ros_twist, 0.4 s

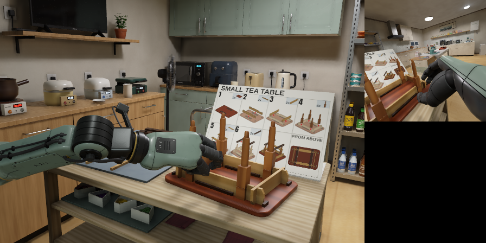R 318 -514 132, 77 -15 -62, 5 -95 30, 40, tips 19 27 149, 31 86 150, 8 86 150, -13 48 80. Base. Camera -320 -729 381, 90 37 -22, 38 -92 2

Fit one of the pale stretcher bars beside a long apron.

twist: {linear: {x: 0.063, y: 0.188, z: -0.003}, angular: {x: -0.41, y: 0.23, z: 0.51}}
gripper: {position: 0.040}
thumb: {thumb_x: 0.000, thumb_y: 0.000, thumb_z: 0.000}
index: {index_x: 0.000, index_y: 0.000, index_z: 0.000}
middle: {middle_x: 0.000, middle_y: 0.000, middle_z: 0.000}
ring: {ring_x: 0.000, ring_y: 0.000, ring_z: 0.000}
cmd_vel: {linear: {x: 0.000, y: 0.000}, angular: {z: 0.000}}
